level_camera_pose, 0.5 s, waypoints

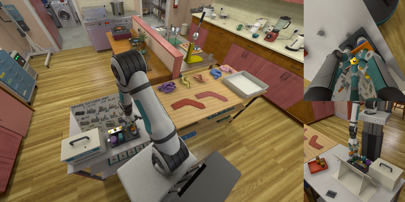R -172 847 464, 1 100 0, -94 1 -35, 19, tips 0 -17 146, 16 -6 146, 11 14 146, -10 15 146, -17 -6 146. Base. Camera 1018, 0 77 64, 100 0 0
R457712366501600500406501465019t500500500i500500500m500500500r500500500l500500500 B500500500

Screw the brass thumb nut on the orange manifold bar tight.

R457712366500600500424500565004t500515492i479508486m487482486r511480486l521508487
